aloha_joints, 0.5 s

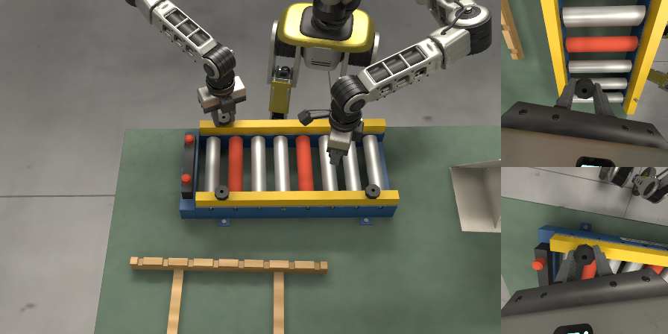R joints 100 55 -107 114 -88 80 -156, 403 -225 119, 0 0 -100, -55 84 0, 32. L joints 108 18 -111 79 -70 79 -37, 502 69 180, 1 0 -100, -100 6 -1, 32. Torso joints 418. Base. Camera 1223 9 1204, -53 -11 -84, -18 98 -1
[1.891, 0.308, -1.936, 1.376, -1.220, 1.377, -0.648, 0.29, 1.741, 0.958, -1.861, 1.981, -1.539, 1.391, -2.715, 0.29, 0.418, 0.000, 0.000, 0.000]

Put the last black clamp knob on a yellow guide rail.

[2.043, 0.399, -2.044, 1.663, -1.143, 1.281, 0.331, 0.00, 1.736, 0.957, -1.865, 1.981, -1.544, 1.386, -2.713, 0.00, 0.417, 0.000, 0.000, 0.000]
